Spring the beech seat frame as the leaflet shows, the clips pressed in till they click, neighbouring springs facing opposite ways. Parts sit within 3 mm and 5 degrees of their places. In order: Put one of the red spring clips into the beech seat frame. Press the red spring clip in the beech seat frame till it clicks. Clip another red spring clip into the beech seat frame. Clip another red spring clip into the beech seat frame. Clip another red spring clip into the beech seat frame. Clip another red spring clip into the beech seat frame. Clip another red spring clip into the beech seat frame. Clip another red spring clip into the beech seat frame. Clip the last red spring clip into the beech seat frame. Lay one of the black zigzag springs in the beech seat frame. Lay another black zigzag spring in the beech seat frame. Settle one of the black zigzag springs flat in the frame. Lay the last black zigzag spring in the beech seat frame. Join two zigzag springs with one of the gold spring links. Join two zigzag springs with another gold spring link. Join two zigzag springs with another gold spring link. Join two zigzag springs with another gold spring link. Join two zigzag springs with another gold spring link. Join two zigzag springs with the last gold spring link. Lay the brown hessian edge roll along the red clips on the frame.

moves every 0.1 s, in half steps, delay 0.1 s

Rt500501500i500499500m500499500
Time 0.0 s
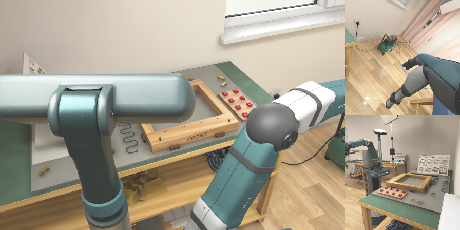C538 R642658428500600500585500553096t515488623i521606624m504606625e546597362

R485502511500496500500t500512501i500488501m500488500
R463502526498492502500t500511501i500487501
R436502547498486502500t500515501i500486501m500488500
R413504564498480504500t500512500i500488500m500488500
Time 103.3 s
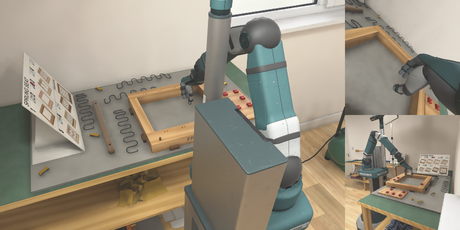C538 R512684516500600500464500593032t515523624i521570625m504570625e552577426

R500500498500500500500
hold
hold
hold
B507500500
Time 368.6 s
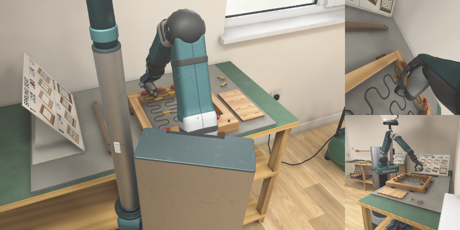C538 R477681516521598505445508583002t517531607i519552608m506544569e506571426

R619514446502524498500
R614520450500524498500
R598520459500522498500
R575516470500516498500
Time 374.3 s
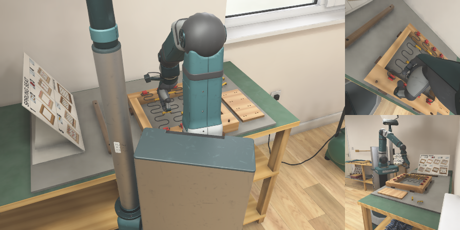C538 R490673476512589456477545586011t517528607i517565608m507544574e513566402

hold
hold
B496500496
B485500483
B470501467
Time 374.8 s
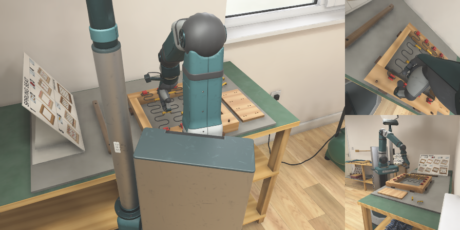C538 R491673476511589456479546586011t517528607i517565608m507544574e513566402

B456501456
R500498496 B446502448
B441502441
B443502441
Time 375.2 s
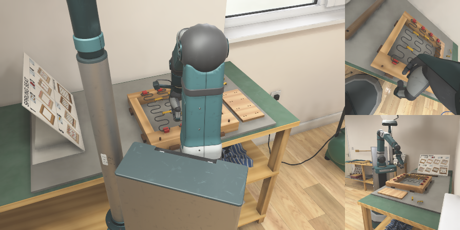C538 R501673459504589455492546589011t517528607i517565608m507544574e512566386

R502500500 B450501448
B462500459
B478499476
R500502502 B493499489
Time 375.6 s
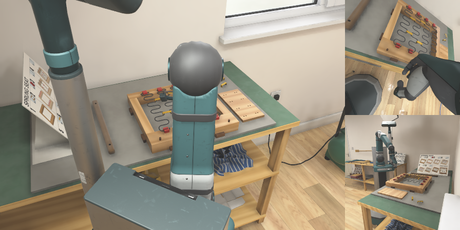C538 R507672441498589455505545589011t517528607i517565608m507544574e507566366

R502502504 B503500503
hold
hold
hold
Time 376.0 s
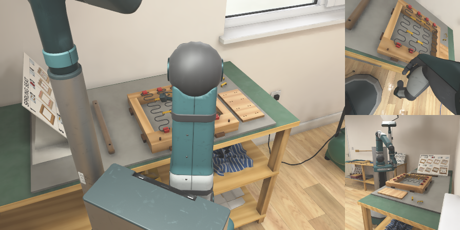C538 R507673442498589455504546589011t517528607i517565608m507544574e507566365

hold
hold
hold
hold
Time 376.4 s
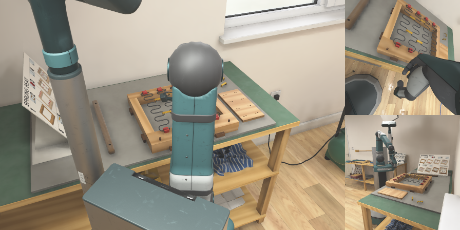C538 R507673442498589455505545589011t517528607i517565608m507544574e507566365

hold
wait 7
B499500503
B498500507
B497500510
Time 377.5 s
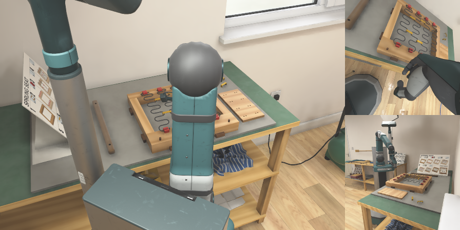C538 R507673442498589455504546589011t517528607i517565608m507544574e507566365

B500500499
B503500491
B506500481
B508500473
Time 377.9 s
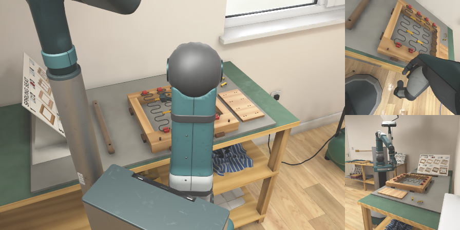C538 R508673442498589455505545589011t517528607i517565608m507544574e507566365

B511500461
R502500500 B515499450
B518499440
B520499432
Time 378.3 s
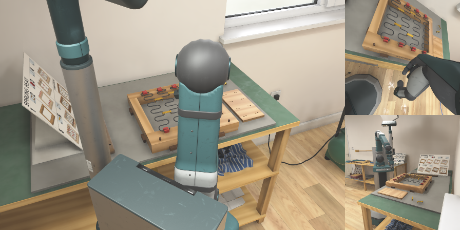C538 R521673445493589455515545588011t517528607i517565608m507544574e511566367

R502500500 B522498425
B524498419
B526498416
B526498416
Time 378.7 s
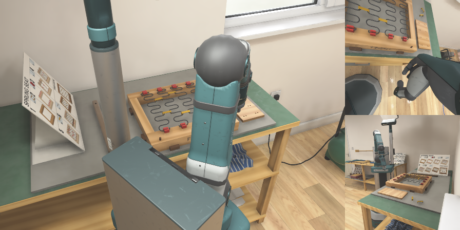C538 R547673445483589458533546583011t517528607i517565608m507544574e520566372

B526498415
B525498418
B524498422
B521498428
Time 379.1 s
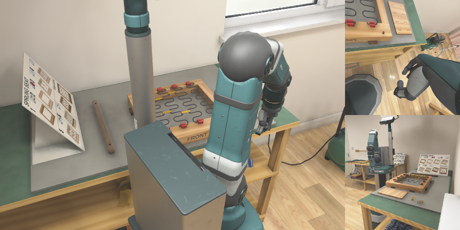C538 R574673440474589463551546573011t517528607i517565608m507544574e531566375

B519498436
B517499446
B514499457
R500500500 B510499467
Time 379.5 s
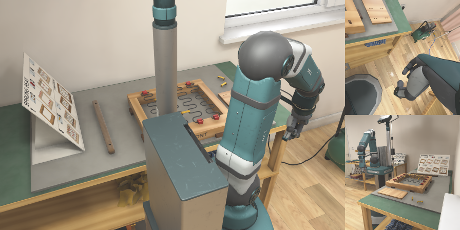C538 R594673432468589468563546563011t517528607i517565608m507544574e540566376

B506499479
R498500500
R498500502 B502499503
B504499513
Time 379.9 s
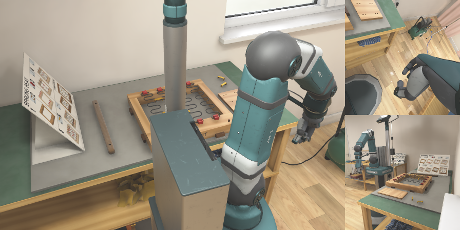C538 R599673429466589470566546559011t517528607i517565608m507544574e544566376

B506499524
B508500534
B511500543
B514500551
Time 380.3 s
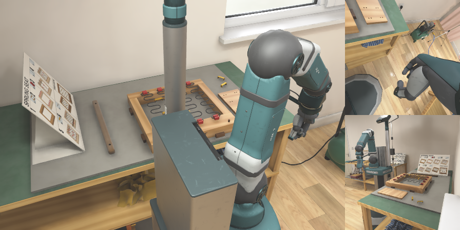C538 R597673436468589467562545564011t517528607i517565608m507544574e545566377

B515500559
R498500500 B517500567
B519501574
R500500502 B521501579
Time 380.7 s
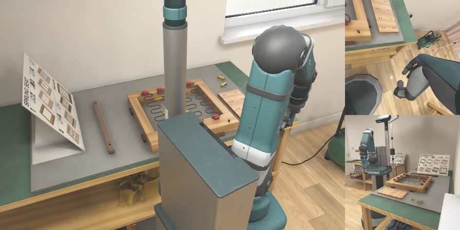C538 R590673449474589463551545573011t517528607i517565608m507544574e549566383

B521501584
B522501587
B523502590
B524502591
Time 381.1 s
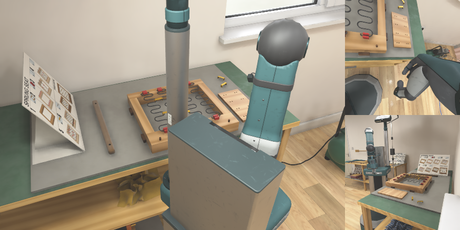C538 R578673465483589458533545583011t517528607i517565608m507544574e553566391

R500500500 B523502591
B523502589
B522502586
B521502582
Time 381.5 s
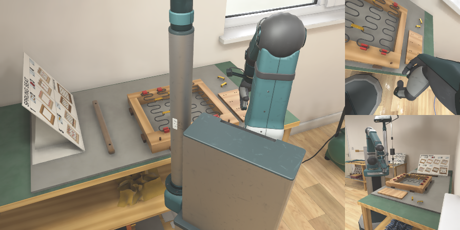C538 R561673479494589455511545588011t517528607i517565608m507544574e555566401

B520502577
B519501571
B517501563
B515501556
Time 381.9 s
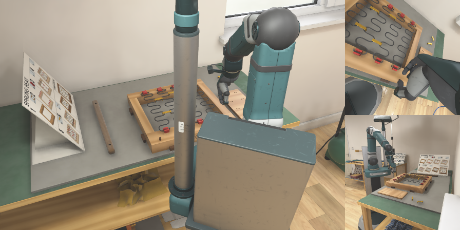C538 R544673487504589455493546589011t517528607i517565608m507544574e555566410

B512501548
B510501539
R502500500 B508501528
B505500518
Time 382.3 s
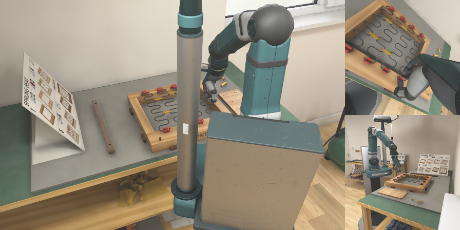C538 R533673490510589456481545587011t517528607i517565608m507544574e553566415

B502500508
hold
hold
hold
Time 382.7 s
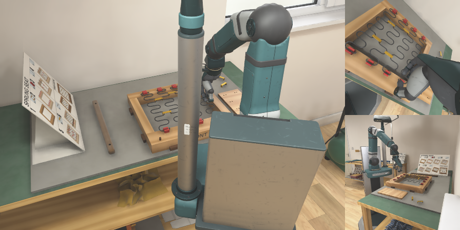C538 R531673490511589456479545587011t517528607i517565608m507544574e553566417

R509506526502504500500t500493501i499507500 B500500500
R521514553504510500500
R530522585506514502500
R537528604508516502500t500498499
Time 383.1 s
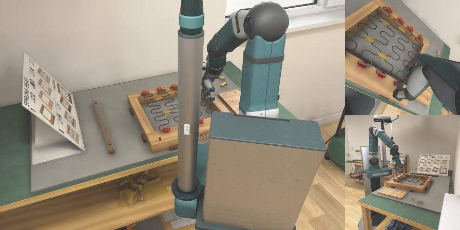C538 R534674498509590457483544588020t517523607i517571608m507544574e552566421

R544530616508516502500
R546532620510516502500
R546532622510514502500
R546532622512512501500
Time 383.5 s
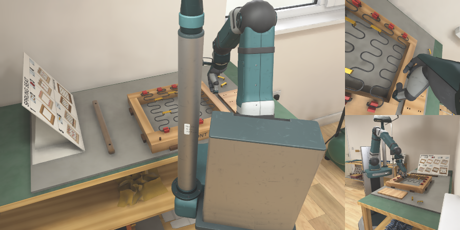C538 R542681521503592461493539592021t517522606i517572608m507544574e552571440

R548532622512512499500
R546532622512510499500
R546532622510510500500
R544532620510508500500
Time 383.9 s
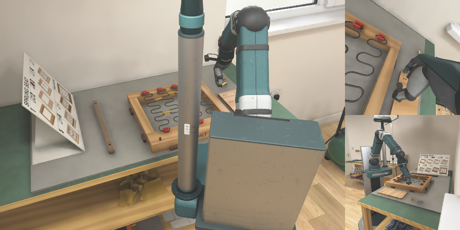C538 R550687546500594466500534594021t517522606i517572608m507544574e554581459

R542530614512508499500
R539526604512506499500
R532520583508504500500
R521516559506502500500
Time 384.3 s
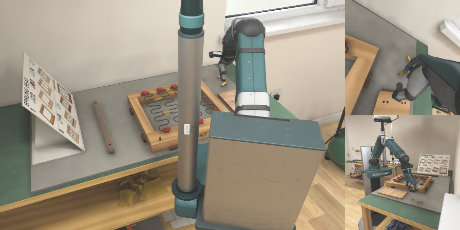C538 R558693569499596472505528596021t517522606i517572608m507544574e557594475

R511508529
hold
hold
hold
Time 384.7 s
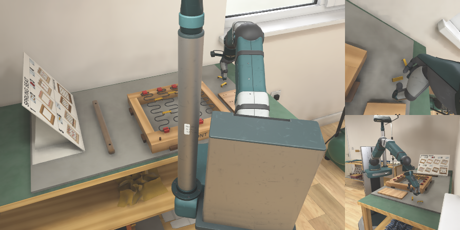C538 R560695574499596474506526596021t517522606i517572608m507544574e558600479

hold
R500516502
R502534502
R502544500500502500500
R504538498
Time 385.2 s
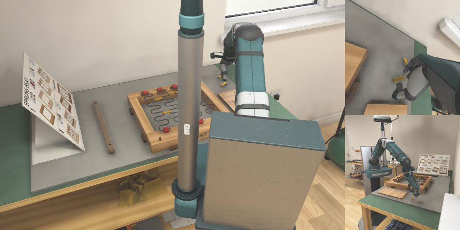C538 R561698574499596474506526596021t517522606i517572608m507544574e558602480

R512524493
R520510491500502500500
R523502487500504500500
R521498481500504500500
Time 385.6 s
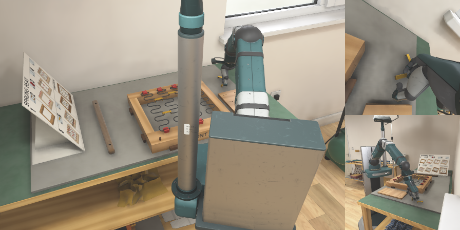C538 R563703573498596474507526596021t517522606i517572608m507544574e559603481

R517500479500504500500
R513498479
R509500486500502500500
R504498496
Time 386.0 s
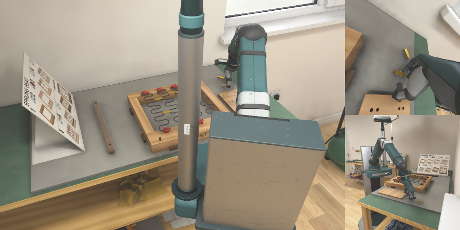C538 R566703570497597474509526596021t517522606i517572608m507544574e561600479

R498490508
R497482514
R499476514
R500476508
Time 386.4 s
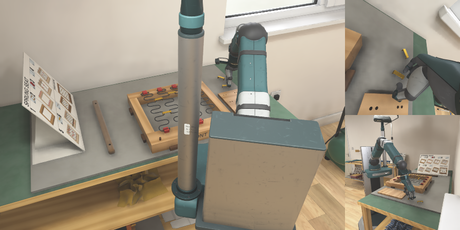C538 R566701570497597474510526596021t517522606i517572608m507544574e561600479

R500484504
hold
hold
hold
R498496500508496498500t500505500i501495500
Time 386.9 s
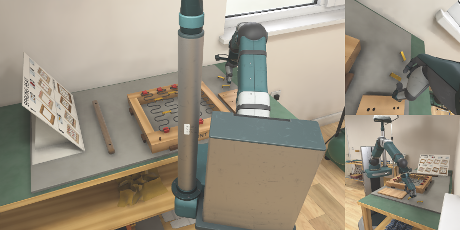C538 R566698571497597474510526596021t517522606i517572608m507544574e561600479

R494494500516492495500
R492492500522488493500i500495500
R492490500526486491500i500496500
R492490500528486491500t500501500
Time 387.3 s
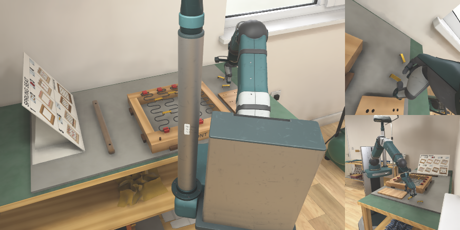C538 R566697572501599483505517598015t517526606i517568608m507544574e560596476

R492490500528486491500t500497500i500499500
R494494500522488491500t500501499i501496498m500500499
R496498500516492493500t500502500i500499500m499500500
Rt500504499i500496499m500500499
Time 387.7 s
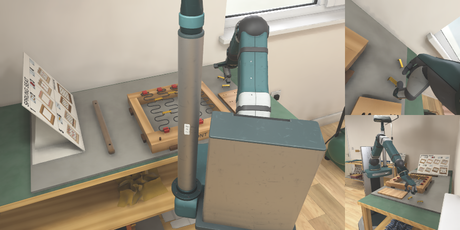C538 R564696573509600502496499600014t517526606i517565608m507544574e559592472

Rt501502501i500502501m500500501
R500500500500500500500
Ri500502500
hold
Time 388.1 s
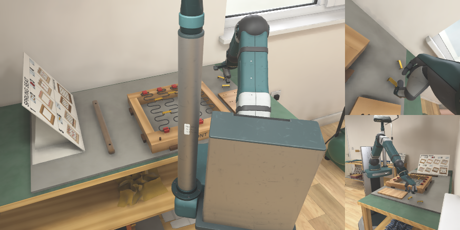C538 R564695573510599505495495600010t518529607i518564608m506544574e559591471

hold
R502520498
R502538498500498498500
R502544498
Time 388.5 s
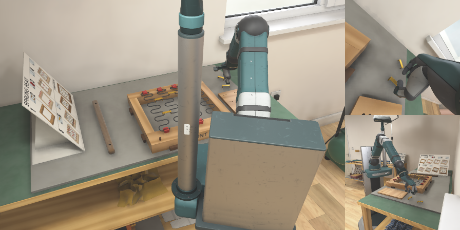C538 R564698573510599505495495600010t518529607i518565607m506544575e559592472

R502536500
R500522500
hold
hold
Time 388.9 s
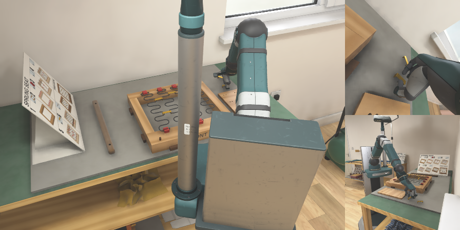C538 R565704573511599505494495600010t518529607i518565607m506544575e559595475

hold
Rt500506499i500495500
hold
hold
Rt500502500i501495500
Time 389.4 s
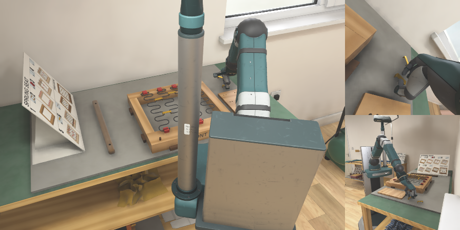C538 R564704573511599505494495600005t518533606i518562608m506544575e559595475

Ri501495500
Rt500498500
Rt499495500i500495500
Rt500499499i500499499m500500499
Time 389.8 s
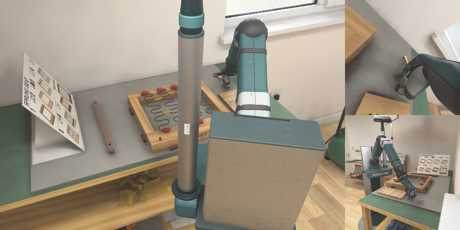C538 R564704573511599505494495600001t518535606i519557608m506544575e559595475

Rt500502499i500499499m500500497
hold
Rt500499500m500500501
Rt500500499i500497499m500499500
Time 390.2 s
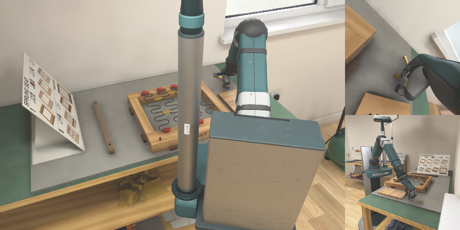C538 R564704573511599505494495600001t518534606i519556607m506544572e559595475

R502490500m500500498
R502474500t500502500i500498500m500500497
R494452494m500500497
R479436485500498500500m500500498
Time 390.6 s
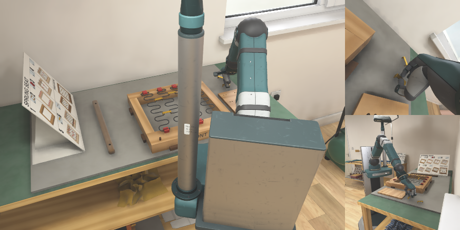C538 R565702573511599505494495600002t518533606i519555608m507544571e559594474

R463422474500494500500m500500498
R450418462500492502500
R436430453500490502500
R423452446498488502500
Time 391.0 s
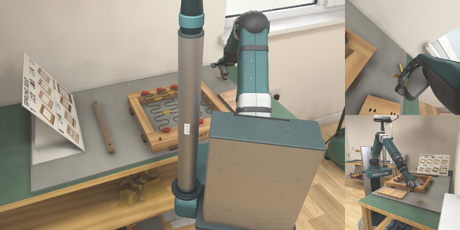C538 R558687568510599506491495599001t518534607i519555608m507544569e556585465

R415472440498486502500
R409488436498484502500
R407498435498484502500
R405502435498482502500
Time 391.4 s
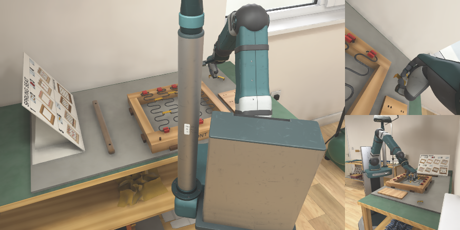C538 R542680556509599507481495598001t518534607i519555608m507544568e551577454

R407508437498482502500
R409518438498482502500
R421524446498484502500
R440524459498488502500
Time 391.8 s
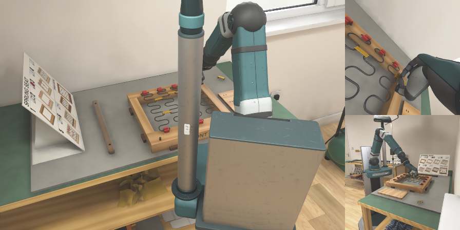C538 R524682543507599507469495595001t518534607i519555608m507544568e547574447

R461516474498492502500
hold
R492502496
hold
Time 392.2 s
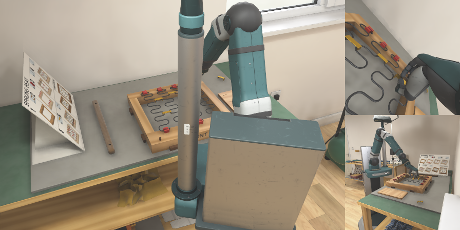C538 R516685538506600507463496593001t518534607i519555608m507544568e544574446

hold
hold
hold
R500502500500498498500
R498504500498498498500
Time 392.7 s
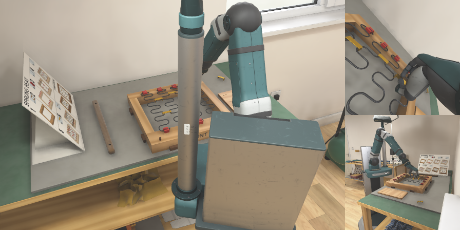C538 R515685537506600507463496593001t518534607i519555608m507544568e544574446

R498506500496498498500
R498506500496496496500
R500510500
R500514500
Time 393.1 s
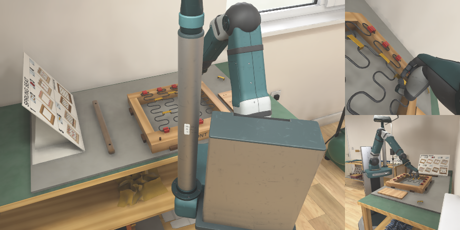C538 R515687537507600505461498592001t518534607i519555608m507544568e544575447

R500516500
R500516500
R502510500
hold
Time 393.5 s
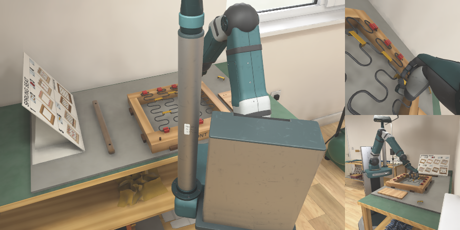C538 R515690537508600505461499592001t518534607i519555608m507544568e543576449

hold
hold
Rt500500499i500499499
Rt501500500i500499500
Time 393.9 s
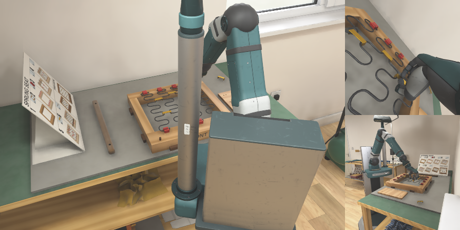C538 R515690537508600505461499592001t518534607i519555608m507544568e543576450

Rt500498500i500502500
Rt500495501i500505500
Rt499493500i499510500m500500502
Rt500497500
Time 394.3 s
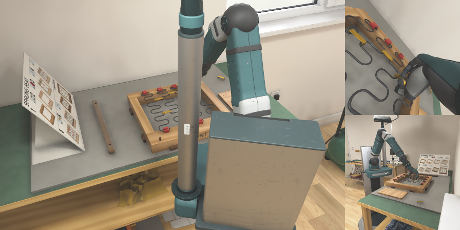C538 R515690537508600505461499592004t518532607i519557608m507544568e543576450

Rm500500504
Rm500500504
R500498500
R500492500
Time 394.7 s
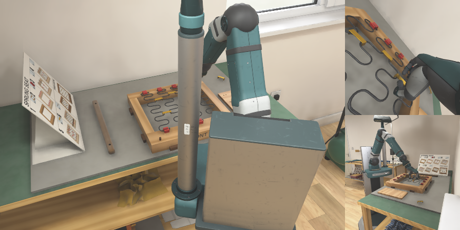C538 R515690537508600505461499592011t518529607i518565608m507543572e543576450

R500484500
R500474500
R500470500
R500468500
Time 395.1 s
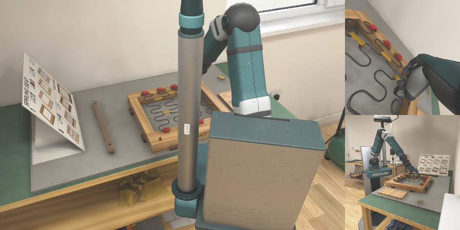C538 R515687537508600505461499592011t518529607i518565608m507544574e544575448

R500474500
R500486500
hold
hold
